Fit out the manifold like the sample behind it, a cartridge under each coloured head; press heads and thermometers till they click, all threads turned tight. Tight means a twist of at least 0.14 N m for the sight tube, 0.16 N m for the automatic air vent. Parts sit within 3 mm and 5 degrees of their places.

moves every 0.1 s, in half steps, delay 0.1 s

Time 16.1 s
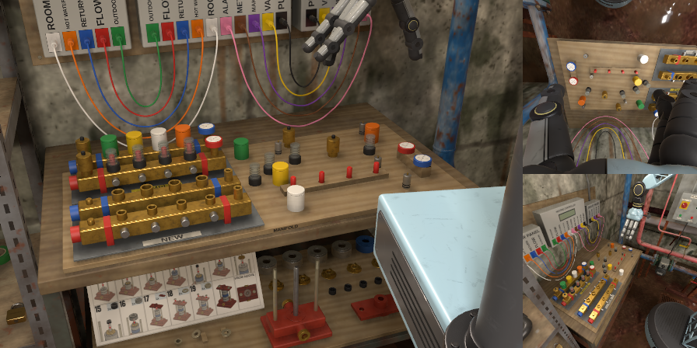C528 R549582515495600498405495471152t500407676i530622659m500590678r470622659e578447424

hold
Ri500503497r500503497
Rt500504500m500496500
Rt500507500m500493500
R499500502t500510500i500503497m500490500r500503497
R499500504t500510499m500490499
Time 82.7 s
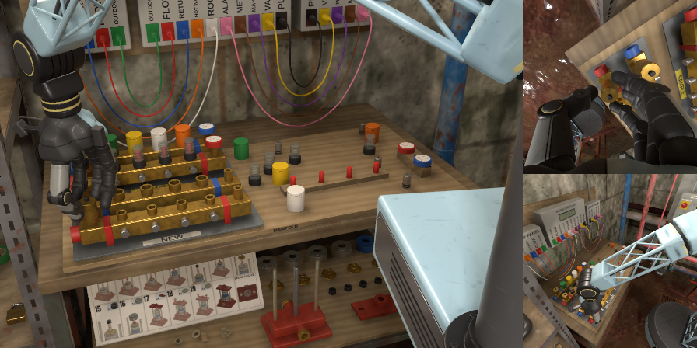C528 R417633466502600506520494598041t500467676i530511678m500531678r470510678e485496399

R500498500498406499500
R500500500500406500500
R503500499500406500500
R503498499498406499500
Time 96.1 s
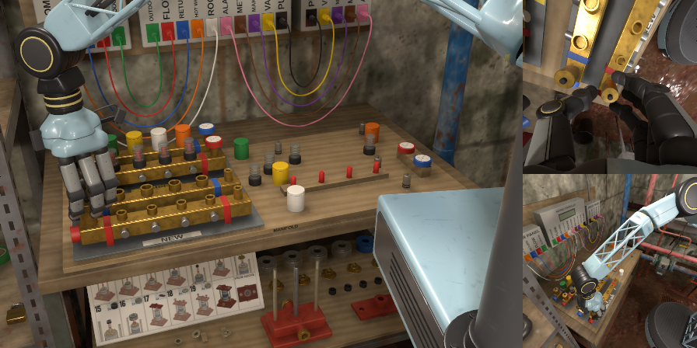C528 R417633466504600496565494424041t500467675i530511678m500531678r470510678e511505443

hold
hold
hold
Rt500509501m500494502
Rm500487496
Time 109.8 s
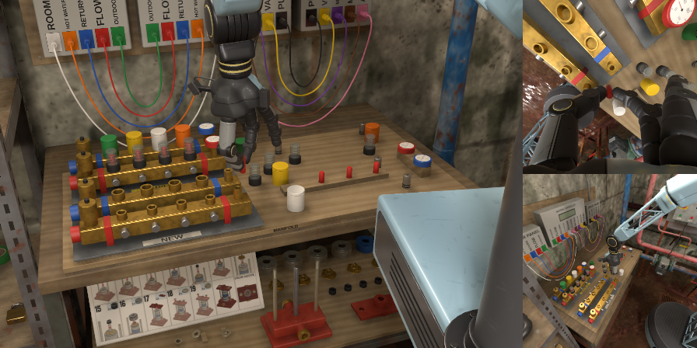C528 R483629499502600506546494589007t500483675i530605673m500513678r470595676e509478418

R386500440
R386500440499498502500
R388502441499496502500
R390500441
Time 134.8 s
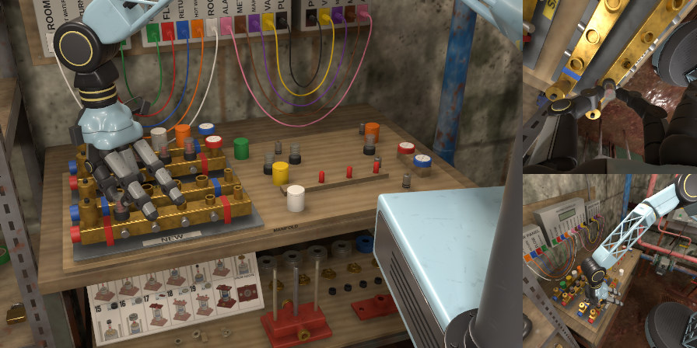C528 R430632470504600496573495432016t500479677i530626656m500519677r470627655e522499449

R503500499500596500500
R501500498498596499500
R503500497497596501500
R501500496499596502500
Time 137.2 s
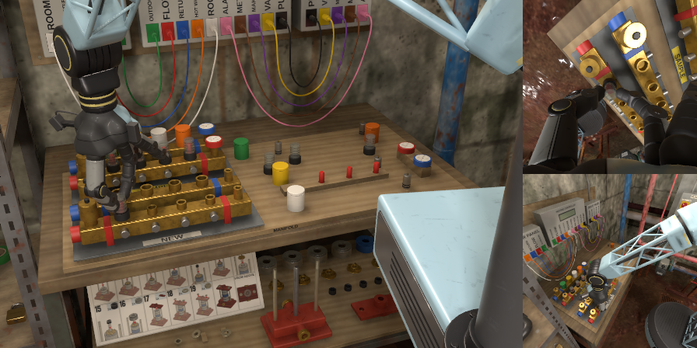C528 R430633470502600504541495591016t500480677i530626656m500520677r470627655e487492397

R502498501500592500500
R502498501500592500500e473530470
R504500501500592500500
R503500499500592500500
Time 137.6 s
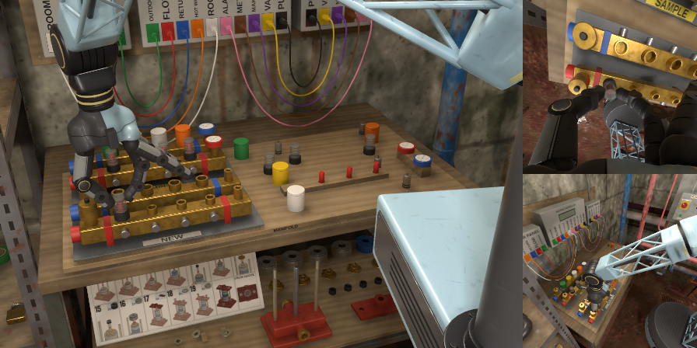C528 R430633471504600502591495542016t500480677i530626656m500520677r470627655e482498391

R504500500501592498500
R504498500501592498500
R504500500500592500500
R504500500500592500500
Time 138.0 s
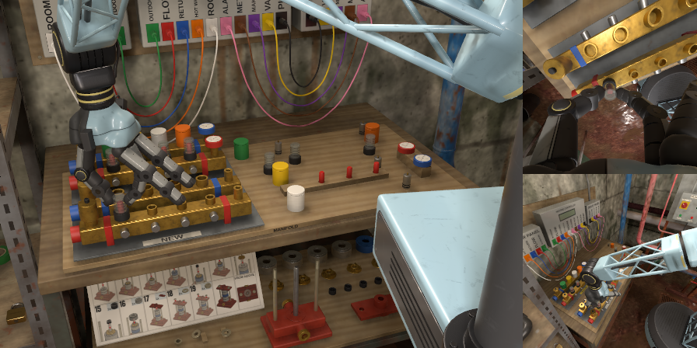C528 R430633471505600499596495473016t500480677i530626656m500519677r470627655e478503387

R503498499500582500500e489518485
R503500497500564500500
R503500497498540499500
hold
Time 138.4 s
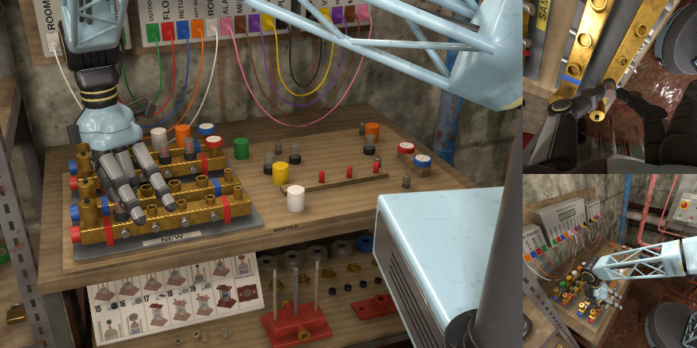C528 R431633471503600496563495423016t500480677i530626656m500519677r470627655e475507384

hold
R503498499500498500500t500500499m500488495
R503496499i500501499m500494498
R501494498t500501500i500501500m500501500
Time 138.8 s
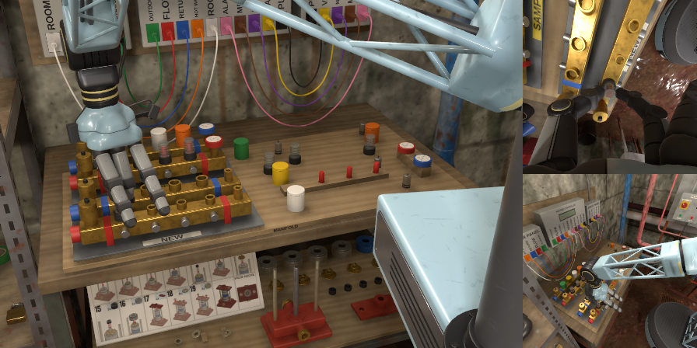C528 R431633471503600495557494418017t500478677i530626656m500519676r470627655e475507384

R501492498500496500500t500501500
R500488500500476500500
R500486500500452500500t500501499m500501500e507486503
R501490498500432500500t500500499m500502500e509484506
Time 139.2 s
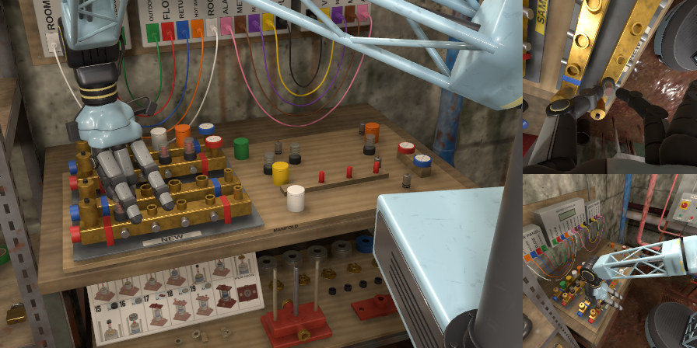C528 R431631471504600496567494426021t500477677i530626655m500521677r470627655e476506384

R499498497500416500500t500498499m500504500e511482511
R500500500500410500500t500498499m500503500
R500500500500410500500m500501500
R501500498500410500500t500497500i500499501r500499501
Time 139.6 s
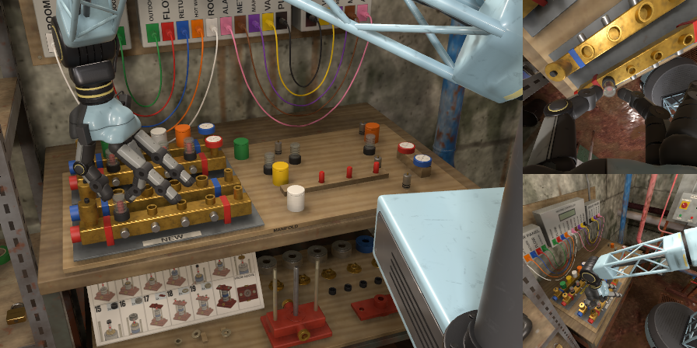C528 R431631471505600499598494481025t500475676i530627655m500524677r470627655e478502386

R499498497500408500500t500498500m500499501e516474513
R500498500500408500500m500500501
R501500498500408500500i500499501r500499501
R501500498499406502500m500501500r500499501
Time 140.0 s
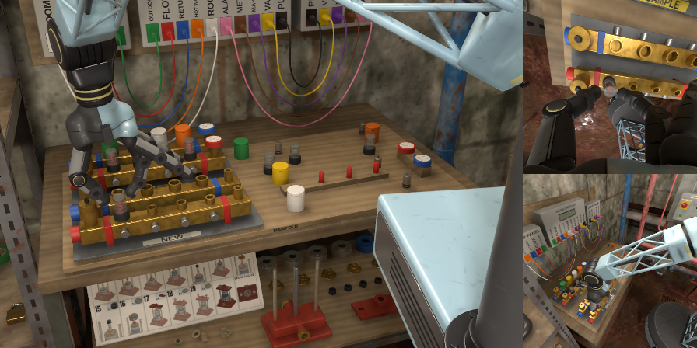C528 R430631470505600503587495549027t500473676i530626656m500524678r470626656e482497390

R503498499499406502500
R502496501500406500500e525476525
R501500498500406500500t500501499
R500500496500408500500
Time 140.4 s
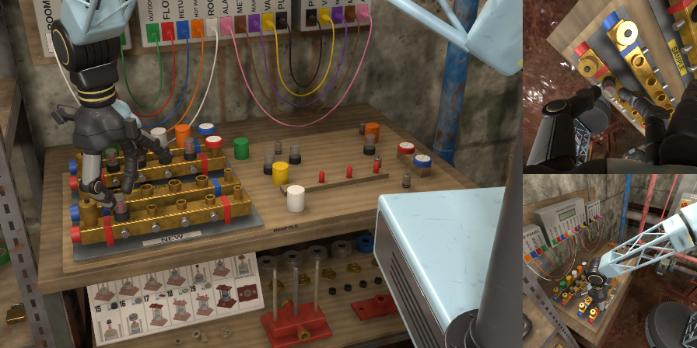C528 R430631470502600505533495594028t500473676i530625657m500524678r470625657e487490396

R502498501500408500500
R502498501500406500500
R503500499500406500500
R503500499500408500500
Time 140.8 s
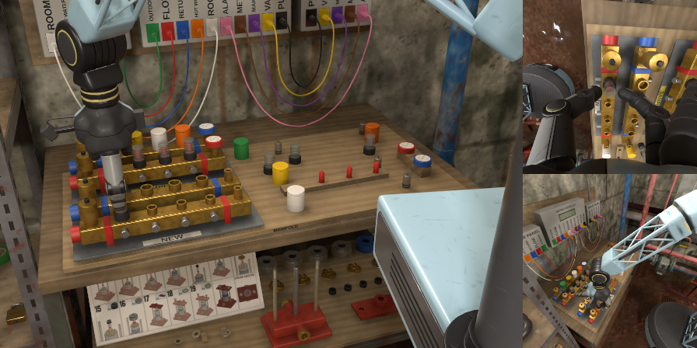C528 R430631470498600505462495592027t500474675i530625657m500524678r470625657e494486405

R503498499497408501500
R502498501497406501500
R503500503500406500500
R502500501500406500500
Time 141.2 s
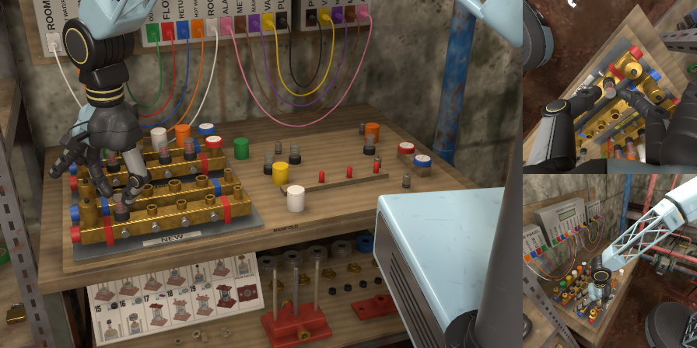C528 R430630470495600502411495545027t500474675i530625657m500524678r470625657e502484416

R503500499500408500500e530504544
R503500503500408500500
R502500501498406499500
R502500501498404499500
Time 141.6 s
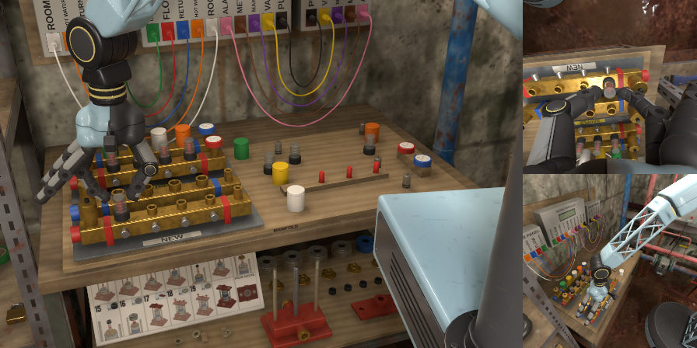C528 R431630470495600499403495475027t500474675i530625657m500524678r470625657e509484425

R501500503500404500500
R499498502500404500500
R499500502498406499500
R501502503498406499500e519520533
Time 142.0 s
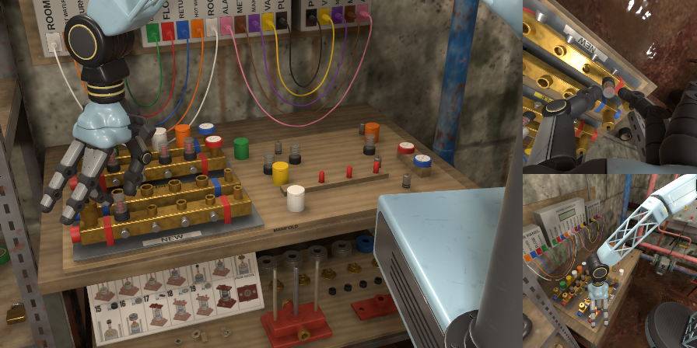C528 R431630470497600496446495416027t500474675i530625657m500524678r470625657e515488436

R500504500499406502500
R498506499500408500500
R501508503500420500500
R500510500500436500500
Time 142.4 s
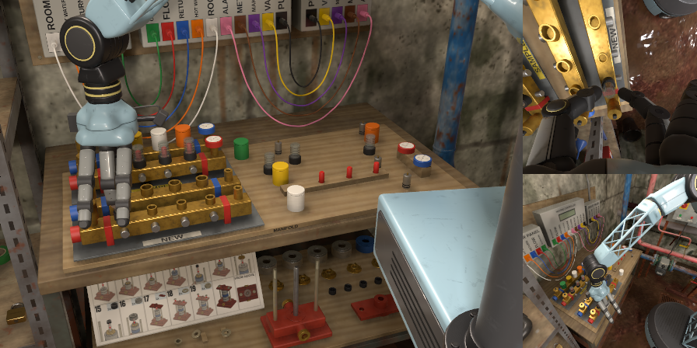C528 R431631470501600494513494401027t500474675i530625657m500524678r470625657e519493443

R500506500500460500500
hold
hold
hold
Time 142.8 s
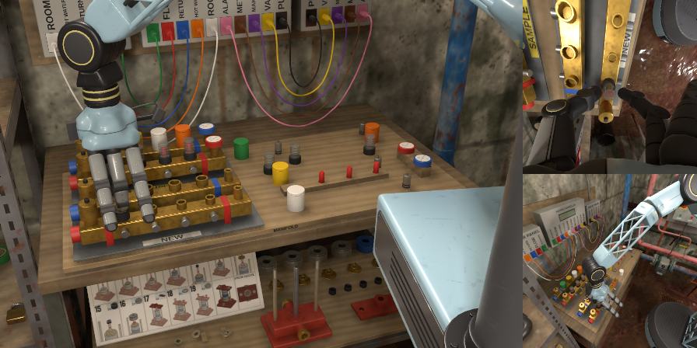C528 R431633470502600495537494407027t500474675i530625657m500524678r470625657e520497446

Rt500505500i500502498m500494501r500501499
Rm500487496
Rm500487496
Rt500504500i500502498m500487495
Rt500506500m500487495
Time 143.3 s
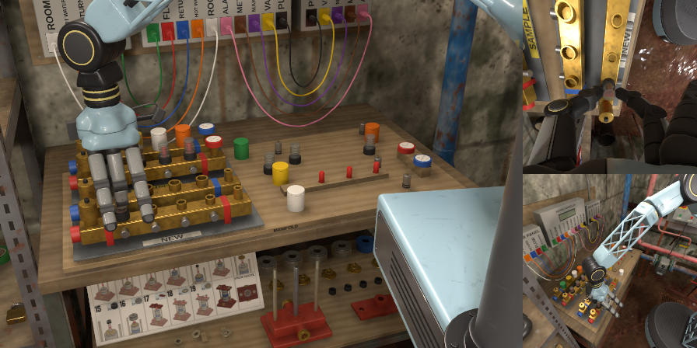C528 R431633470502600495536494407018t500477676i530626656m500518677r470626656e520497446

Rt500508500
Rt500510500
Rt500512498
Rt500512497
Rt500512495
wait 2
R501500496500522500500
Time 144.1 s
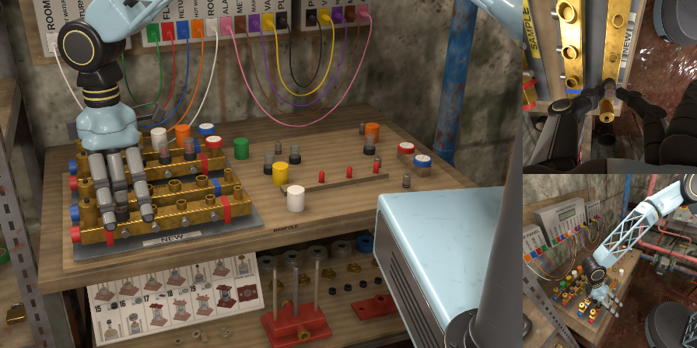C528 R430632470502600495536495407016t500480677i530626656m500519677r470626656e520496446

R501500496500548500500
R501500496498572499500
R501500496497590501500
R501500496499596502500
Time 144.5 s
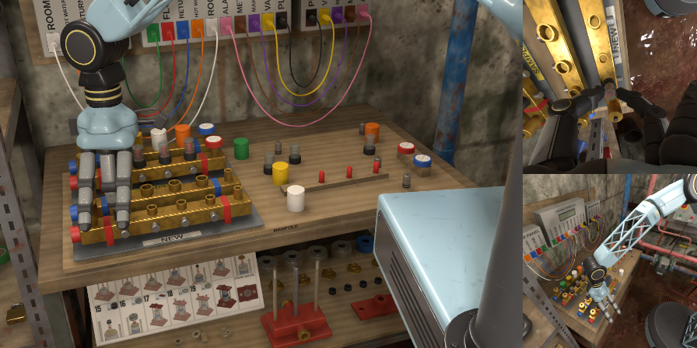C528 R431633470500600494496494400016t500480677i530626656m500519677r470626656e518494443

R502500494500596500500
R500500496500598500500
R500500496500598500500
R500500496500596500500e471482454
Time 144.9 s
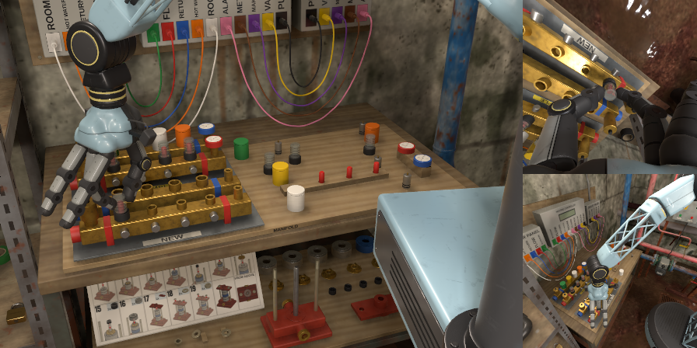C528 R431633470496600496430495429016t500480677i530626655m500519677r470626656e514489436

R500500496499596502500
R500500496499596502500
R500500496500596500500
R497500497500598500500
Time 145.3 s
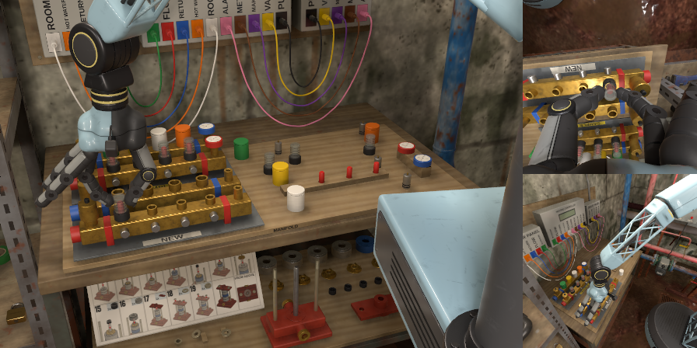C528 R431633470494600499400494494016t500480676i530626655m500520677r470626656e509486427

R497498497500598500500e462496444
R497498497500596500500
R497500497500596500500
R498500499500596500500
